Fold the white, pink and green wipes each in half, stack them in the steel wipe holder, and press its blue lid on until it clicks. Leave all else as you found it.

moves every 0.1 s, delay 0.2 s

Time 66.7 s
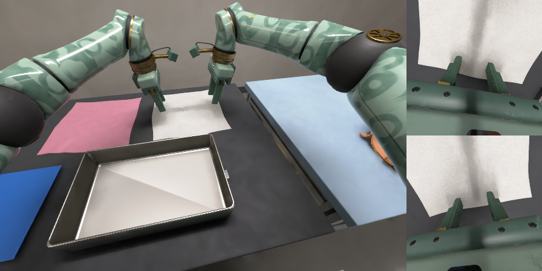C548 R502576366483599497480500598047e561524315 L460576358516599504521500402048e421533290

R500518497 L499517496
R499516498 L500516499
R499511499 L501514499
R499510500 L501513500500500500500
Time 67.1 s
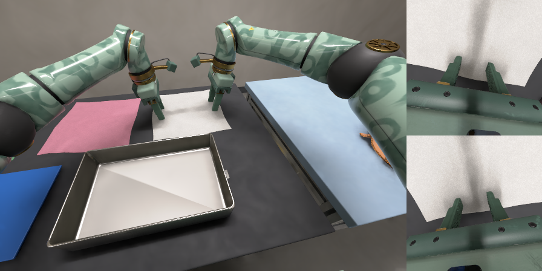C548 R502583365482598496479500598047e564528315 L458582355516599504521501402048e415537289

R498511500 L501511500
hold
R499510500 L501510500
R499509500
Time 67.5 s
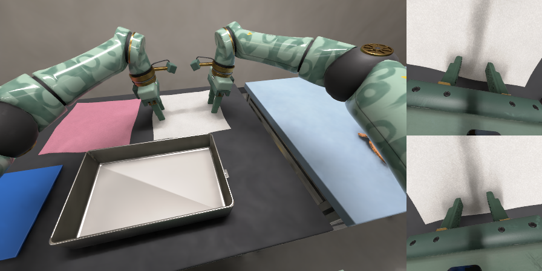C547 R502584365482598497479500598047e563529316 L458583356516599504521500402046e416538290

L501509500
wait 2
R498509500500500500497 L500509500500500500497
R498509500500500500490 L499509500500500500492
L500509501
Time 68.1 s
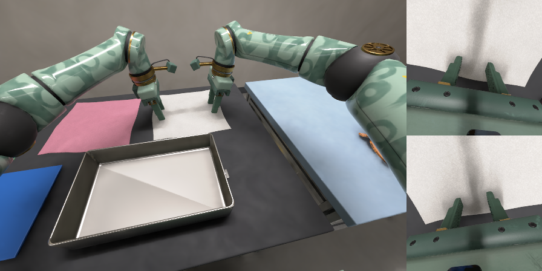C547 R502584365483598497479500598047e563529316 L458582356516599504521501402047e416538290

R499509501499500500490 L500509503501500500490
L499509503
R499509502500500500490 L498509504501500500490
R499509502500500500490 L498509504501500500490
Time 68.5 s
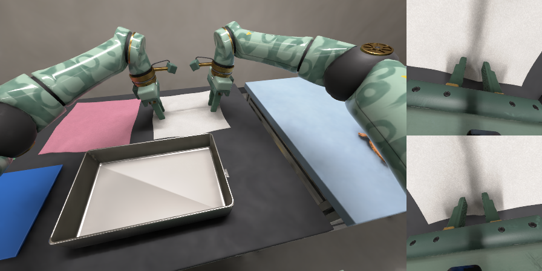C547 R502584365483598496479500598030e563529316 L459583355517599503521500402030e415538290

R500509502499500500490 L499509504501500500490
R499508502499500500490 L498508504501500500490
R499507502500500500493 L498507504501500501493
R499506502500499500494 L498506504501500501493
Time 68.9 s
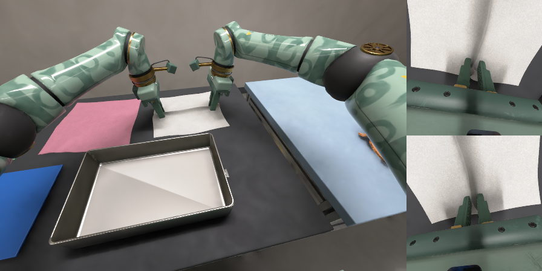C547 R502584365483598496479500598013e563529316 L459583355517598504521500402014e415538290

R500505501 L499505503
R500504501 L499504503
L498503503
R499503501
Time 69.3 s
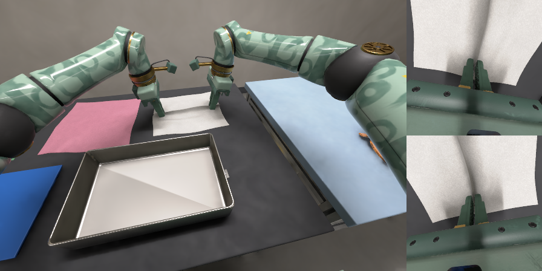C548 R502584365483598496478500598005e563529316 L458582355517599504521500402006e415538290

hold
hold
R500489500500500500495 L498489501500499500500
R501475499 L498474500
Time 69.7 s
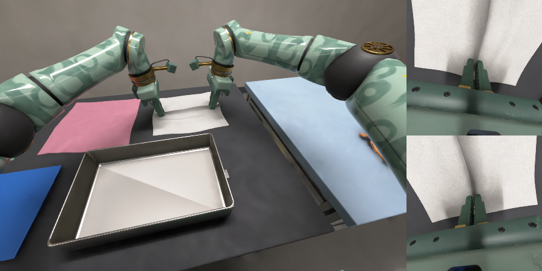C548 R502584364483598496478500598004e563529316 L458582355517599504521500402006e415538290

R502461496 L500461497500499500495
R502456492500501500500 L502456493
R502454489 L502454489
R503455486 L503455486
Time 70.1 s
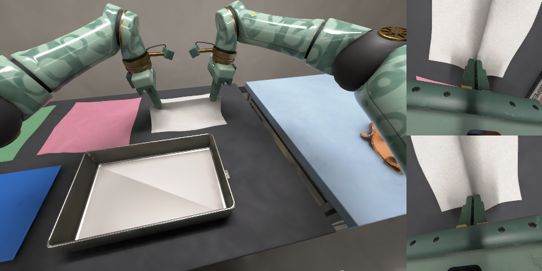C548 R502572363483598496479500598002e563523314 L458571354517599504522500402002e415532289

R504457481 L504458482
R505463479 L505463480
R503478486 L503478486
R501493495
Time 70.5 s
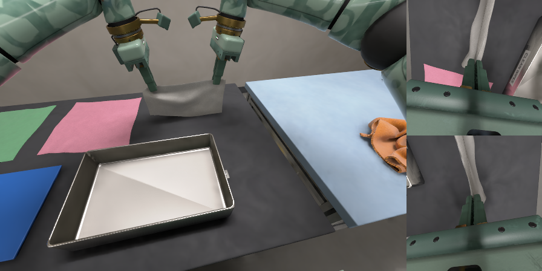C548 R503556358483598497479500598002e566513311 L459554349517599504522501402002e414520287

L499501500
hold
hold
hold
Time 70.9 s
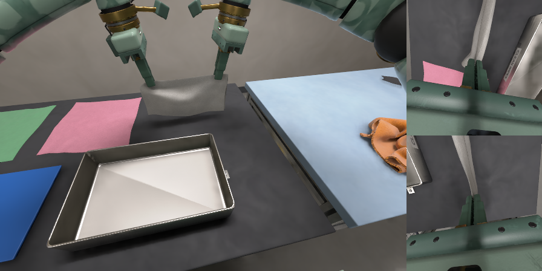C548 R504550355483598496479500598002e568509310 L460549345517599504522500402002e412517286

L500500499
hold
hold
hold
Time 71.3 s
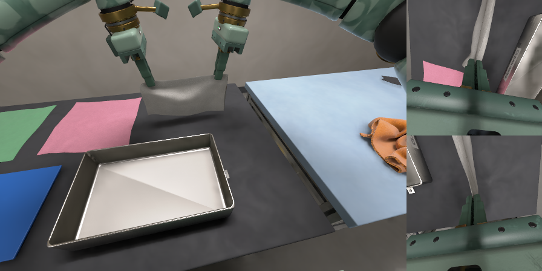C548 R504550355483598496479500598002e568509310 L460549345517599504522500402002e412517286

hold
hold
hold
hold
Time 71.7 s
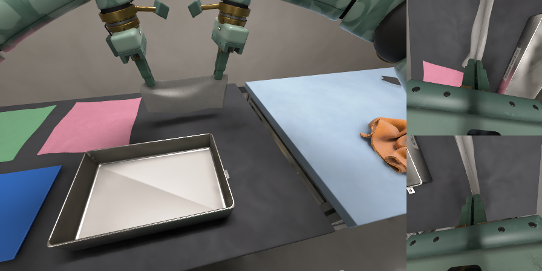C548 R504550355483598496479500598002e568510310 L460549345517599504522500402002e412517286

hold
hold
hold
hold
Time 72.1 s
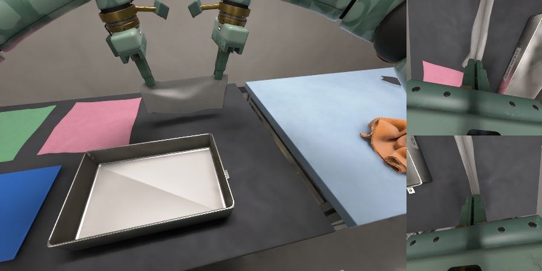C548 R504550355483598496479500598002e568510310 L460549345517599504522500402002e412517286

B496502500
B488507500
B481511500
B483510499
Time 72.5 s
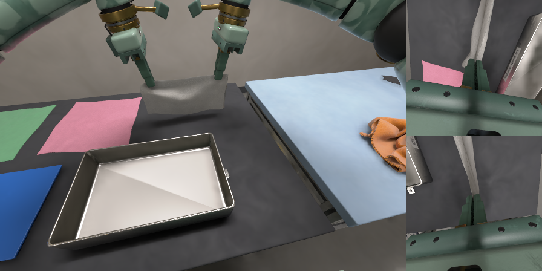C548 R504551355483598496479500598002e568509310 L460549345516599504522500402002e412517286

hold
hold
L501502503499500500500
hold
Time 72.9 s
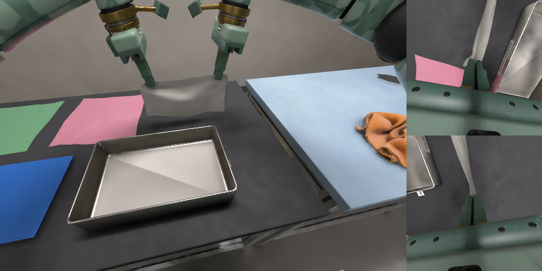C548 R504550355483599497479500598002e568510310 L460548345517599504522501402002e412517286

L500497497
hold
hold
hold
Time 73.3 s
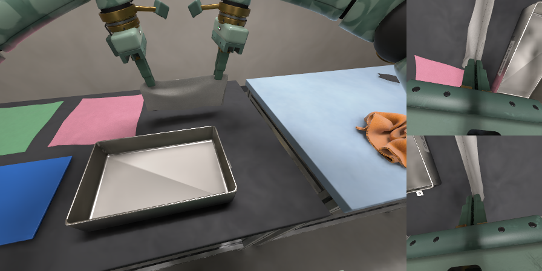C548 R504550355483599496479500598002e568510310 L460548345517599504522500402002e412517286

hold
hold
R497500498 L497500498
R480500490 L480500490
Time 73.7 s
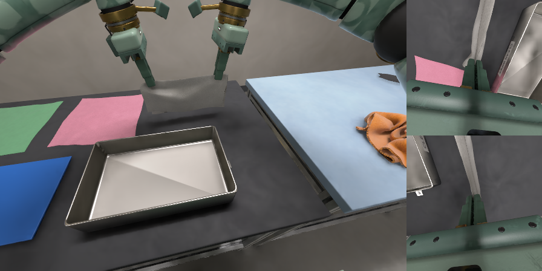C548 R504550355483599496479500598002e568510310 L460549345517599504522500402002e412517286

R462500480 L462501481500501500500
R458501473 L458502474
R466502471 L467504470499501499500
R481504468500501501500 L482505468499501500500
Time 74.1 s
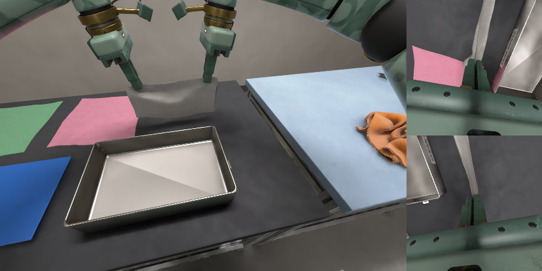C548 R494551349484599496479500598002e563509311 L450549340517598504521501402002e404518283

R491506465 L492506465
R498509458 L498508458499501500500
R502510454 L502510453
R505511454 L505510453e480516485
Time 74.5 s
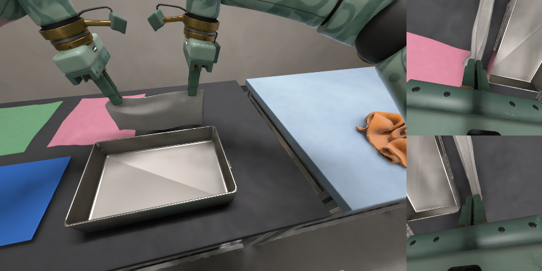C548 R486553335483598497480499598002e562510311 L442552327517599504521501402002e389521274

R508510457 L508510456
R508509459 L509509459
R508509461 L509508460
R508510464 L508509462
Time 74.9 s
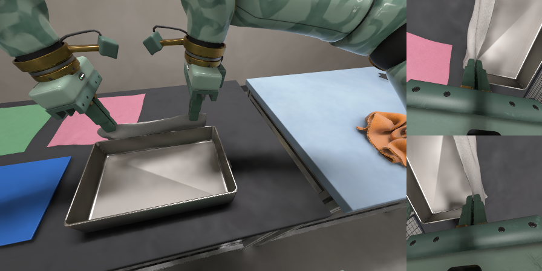C548 R488558317482598497480499598002e569513311 L444556308517599504520501402002e380527267

R507511467 L508511466
R506514470 L507514469499501499500
R506518473 L506517471
R505520476 L505520476
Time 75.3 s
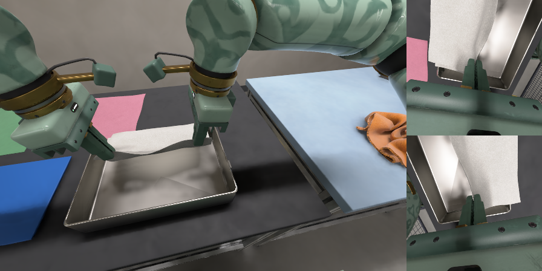C548 R491562302483598497480499598002e572515311 L447561293516599504520501402002e376531264

R504521480 L505521480
R503521484 L504521483
R503521486 L503520485
R503521488 L502520488
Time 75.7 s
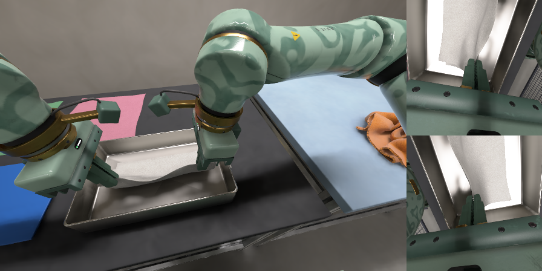C548 R493571293483598497480500598002e573520312 L449570284517599503519500402002e374537262

R502519491 L502519491
R501512496 L501512495
hold
hold
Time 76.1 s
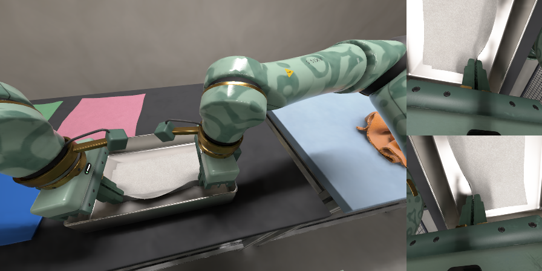C548 R494579288483598496480500598002e573525313 L450578280517599503519500402002e373542260

R500499499
R500499499500501500522 L500500500500500500522
L501500499
R500500499 L501499498
R500498498 L501497498
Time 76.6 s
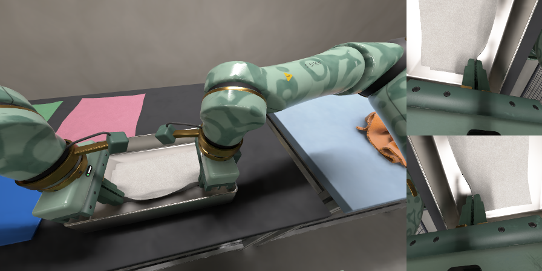C548 R494580288483598496480500598010e573526313 L450578280517599503519500402010e373543260

R501495497 L500495497
R501490496 L501490496
R501487495 L501487495
R501490496 L501490496
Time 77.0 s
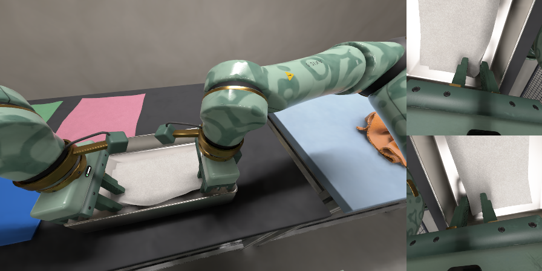C548 R494579287483598496481500598024e572525313 L450578279517599503520500402024e373542260

hold
hold
hold
R500499499
